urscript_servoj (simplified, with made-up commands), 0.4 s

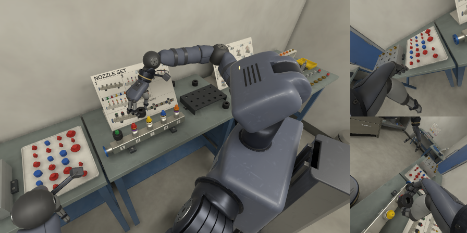R joints 106 38 -95 95 119 -61 -28, 517 -57 207, -1 0 -100, 15 99 -1, 33, tips 15 21 124, 24 69 125, 6 69 125, -10 43 56, -22 42 51. L joints 22 65 4 121 63 -93 26, 471 389 168, 0 0 -100, -100 0 0, 96, tips 15 12 123, 21 -106 124, 4 -106 125, -13 -107 122, -28 -104 102. Torso joints 646. Base. Camera 56 359 761, 39 -60 -70, -83 -56 1
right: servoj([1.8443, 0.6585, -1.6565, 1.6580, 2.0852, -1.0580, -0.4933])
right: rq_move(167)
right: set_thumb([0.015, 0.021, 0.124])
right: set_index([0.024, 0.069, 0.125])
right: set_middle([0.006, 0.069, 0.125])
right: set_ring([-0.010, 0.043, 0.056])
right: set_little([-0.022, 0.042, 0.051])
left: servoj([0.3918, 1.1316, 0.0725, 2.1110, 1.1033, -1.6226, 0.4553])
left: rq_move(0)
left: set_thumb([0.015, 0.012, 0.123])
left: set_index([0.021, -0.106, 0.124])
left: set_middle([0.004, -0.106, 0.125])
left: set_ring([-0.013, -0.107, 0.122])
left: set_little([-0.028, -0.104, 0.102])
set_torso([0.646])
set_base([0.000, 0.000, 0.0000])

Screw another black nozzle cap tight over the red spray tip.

right: servoj([1.7860, 0.5328, -1.6513, 1.5369, 2.0776, -1.0374, -0.5589])
right: rq_move(206)
right: set_thumb([0.017, 0.040, 0.120])
right: set_index([0.023, 0.060, 0.123])
right: set_middle([0.006, 0.060, 0.122])
right: set_ring([-0.011, 0.042, 0.056])
right: set_little([-0.021, 0.041, 0.051])
left: servoj([0.3927, 1.1319, 0.0733, 2.1122, 1.1053, -1.6242, 0.4565])
set_base([0.000, 0.000, -0.0002])
